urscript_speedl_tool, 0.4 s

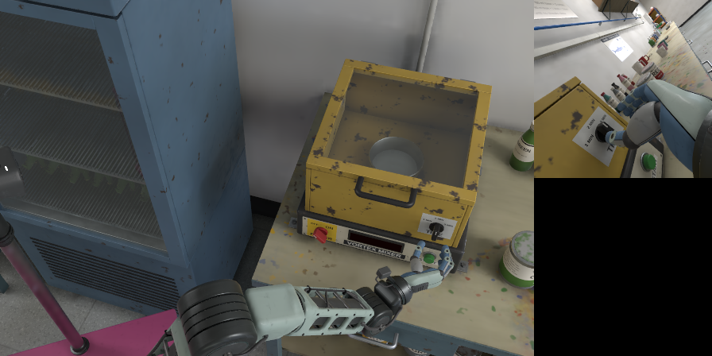R 334 1157 703, 33 0 95, 94 -5 -33, 36, tips 13 14 104, 18 63 106, 3 63 105, -10 62 102, -23 61 92. Camera 2147, -3 78 62, 100 4 0

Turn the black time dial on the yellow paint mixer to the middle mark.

speedl(in_tool([0.000, 0.000, -0.092, 0.00, 0.00, 0.00]), a=5)
rq_move(115)
set_thumb([0.000, 0.000, 0.000])
set_index([0.000, 0.000, 0.000])
set_middle([0.000, 0.000, 0.000])
set_ring([-0.002, 0.002, 0.001])
set_little([0.002, 0.009, -0.002])
